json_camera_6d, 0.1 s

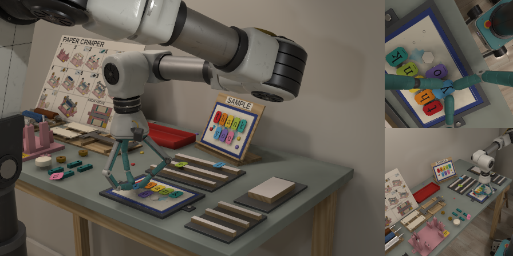R -131 156 1218, 5 96 29, -99 0 17, 19, tips 0 -16 167, 12 7 166, -15 10 167. Base. Camera 510, 0 -96 -29
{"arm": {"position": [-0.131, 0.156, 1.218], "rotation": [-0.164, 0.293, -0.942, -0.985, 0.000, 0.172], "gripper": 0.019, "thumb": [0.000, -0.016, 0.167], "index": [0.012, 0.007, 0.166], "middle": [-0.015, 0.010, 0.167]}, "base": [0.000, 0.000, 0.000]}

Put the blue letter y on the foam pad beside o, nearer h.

{"arm": {"position": [-0.132, 0.161, 1.220], "rotation": [-0.181, 0.291, -0.939, -0.982, -0.006, 0.188], "gripper": 0.004, "thumb": [0.000, -0.014, 0.166], "index": [0.012, 0.007, 0.165], "middle": [-0.012, 0.006, 0.165]}, "base": [0.000, 0.000, 0.000]}
